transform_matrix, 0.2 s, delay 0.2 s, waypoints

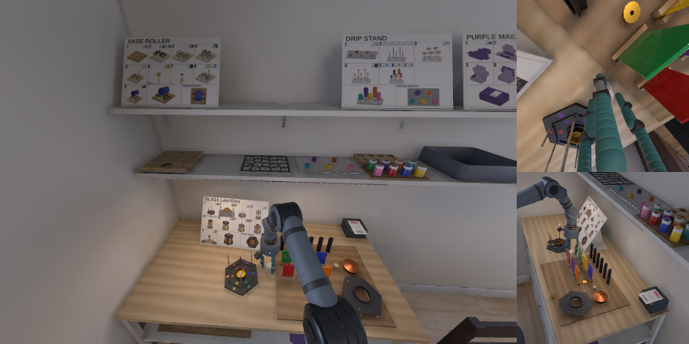R 621 144 34, -1 0 -100, -4 -100 0, 54. Base. Camera 31 174 918, 88 5 -47, 5 -100 0
matrix: 0.999 -0.044 -0.012 0.621 -0.044 -0.999 -0.004 0.144 -0.012 0.004 -1.000 0.034; gripper: 0.054
base: 0.000 0.000 0.000

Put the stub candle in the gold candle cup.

matrix: 0.999 -0.037 -0.009 0.622 -0.037 -0.999 -0.004 0.144 -0.009 0.004 -1.000 0.036; gripper: 0.028
